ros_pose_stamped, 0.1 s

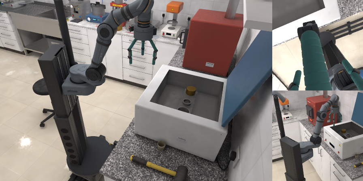R 477 -125 462, 0 0 -100, 0 -100 0, 128. Base. Camera 481 -1080 978, -3 79 -61, 100 5 2
pose: {position: {x: 0.4768, y: -0.1251, z: 0.4625}, orientation: {x: -1.000, y: 0.001, z: -0.001, w: 0.001}}
gripper: {position: 0.1280}
base: {forward: 0.0000, left: 0.0000, turn_left: 0.000}

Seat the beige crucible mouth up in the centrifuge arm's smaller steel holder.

pose: {position: {x: 0.4790, y: -0.1356, z: 0.4555}, orientation: {x: -1.000, y: -0.013, z: -0.006, w: 0.003}}
gripper: {position: 0.1230}
base: {forward: 0.0001, left: 0.0001, turn_left: 0.000}
